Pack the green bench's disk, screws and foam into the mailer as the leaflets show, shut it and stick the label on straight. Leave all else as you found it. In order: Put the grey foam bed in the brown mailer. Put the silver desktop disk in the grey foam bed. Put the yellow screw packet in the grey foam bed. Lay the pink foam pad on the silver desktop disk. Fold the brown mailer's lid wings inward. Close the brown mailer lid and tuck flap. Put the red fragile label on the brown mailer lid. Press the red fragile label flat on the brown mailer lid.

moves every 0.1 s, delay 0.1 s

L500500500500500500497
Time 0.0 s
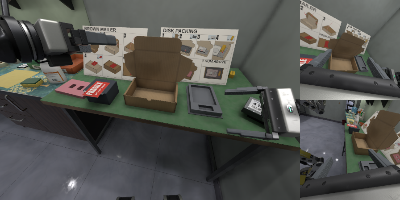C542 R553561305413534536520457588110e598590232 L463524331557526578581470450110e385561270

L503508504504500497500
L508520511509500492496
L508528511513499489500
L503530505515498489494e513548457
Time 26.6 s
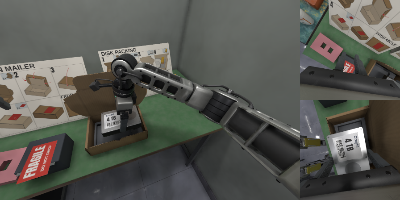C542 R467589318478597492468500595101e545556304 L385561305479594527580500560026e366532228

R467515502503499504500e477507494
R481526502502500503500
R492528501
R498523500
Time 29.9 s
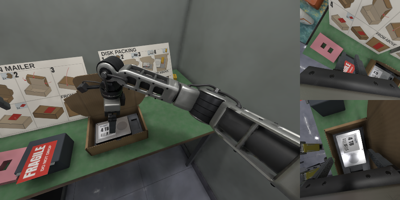C542 R459589318478597494470499595108e538555303 L385561305479594527580500560026e366532229

R549487492500510502500e551502502
R549487495500510502495e555495500
R549487500500512502500
R549486507500514503491
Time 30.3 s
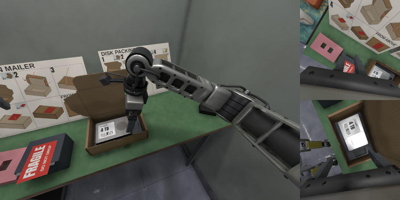C542 R478582315474596498484497599106e559556304 L385561305479594527580500560026e366532228

R548486513500515503500
R546485518500516504493
R544485522500517504500
R542485524500517504491
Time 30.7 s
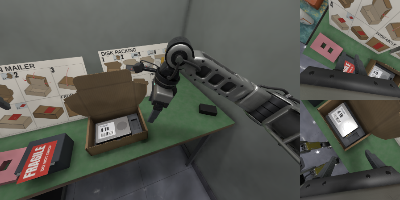C542 R499575320469595505506496600090e579555300 L385561305479594527580500560026e366532228

R540485526501517504500
R540485528501518504492
R539485528501518504500
R539485528501517503491
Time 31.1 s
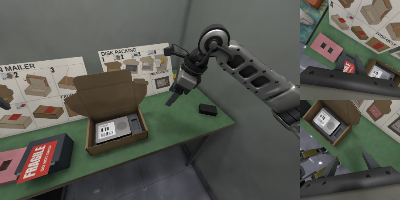C542 R517569331465593515532497595073e592552293 L385561305479594527580500560026e366532228

R539485528501517503500
R539485528501517504492
R539485528501517504500
R531488522501514503500
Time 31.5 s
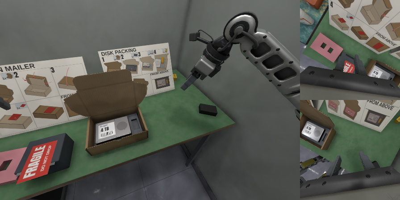C542 R534562343465590525555499583056e600549288 L385561305479594527580500560026e366532228

R515494511
hold
R499500500500500500500
hold
